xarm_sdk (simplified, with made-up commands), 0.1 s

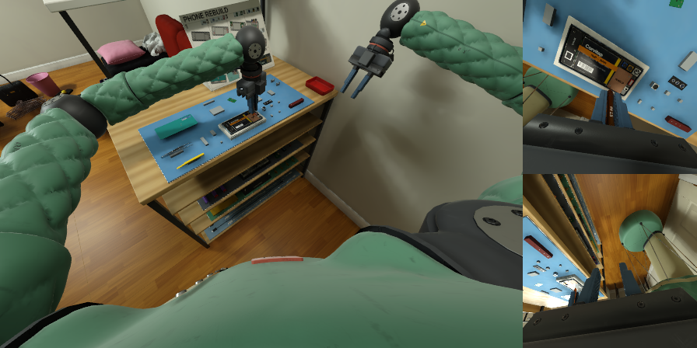R 614 -456 157, -20 46 -86, -91 -41 0, 34. L 702 -130 86, 0 0 -100, 66 -75 0, 12. Base. Camera 131 -23 506, 54 -13 -83, -24 -97 0
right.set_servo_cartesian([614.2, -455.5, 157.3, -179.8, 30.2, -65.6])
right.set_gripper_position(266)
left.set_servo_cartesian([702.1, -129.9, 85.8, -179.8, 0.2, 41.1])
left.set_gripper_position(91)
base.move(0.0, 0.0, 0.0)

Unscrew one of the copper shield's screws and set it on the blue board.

right.set_servo_cartesian([614.3, -455.5, 156.9, -179.8, 30.2, -65.6])
left.set_servo_cartesian([702.5, -129.5, 85.2, -180.1, 0.5, 13.1])
left.set_gripper_position(2)
